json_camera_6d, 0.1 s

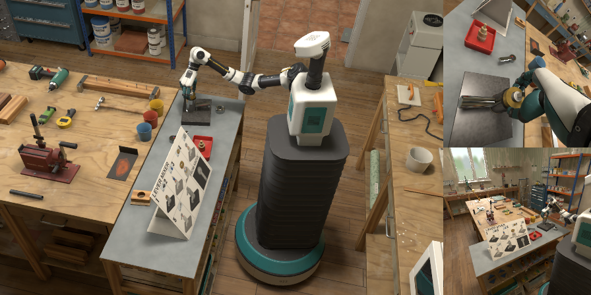R -168 -290 2324, -1 70 72, -49 62 -61, 42, tips 14 18 124, 24 75 125, 6 74 125, -9 40 61, -21 40 55. Base. Camera 1607, 2 -70 -72
{"arm": {"position": [-0.168, -0.290, 2.324], "rotation": [0.874, 0.357, -0.331, -0.486, 0.622, -0.613], "gripper": 0.042, "thumb": [0.014, 0.018, 0.124], "index": [0.024, 0.075, 0.125], "middle": [0.006, 0.074, 0.125], "ring": [-0.009, 0.040, 0.061], "little": [-0.021, 0.040, 0.055]}, "base": [0.000, 0.000, 0.000]}

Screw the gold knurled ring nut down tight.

{"arm": {"position": [-0.168, -0.290, 2.324], "rotation": [0.586, 0.589, -0.557, -0.810, 0.409, -0.420], "gripper": 0.027, "thumb": [0.016, 0.033, 0.121], "index": [0.023, 0.066, 0.123], "middle": [0.006, 0.066, 0.123], "ring": [-0.010, 0.040, 0.059], "little": [-0.021, 0.040, 0.054]}, "base": [0.000, 0.000, 0.000]}
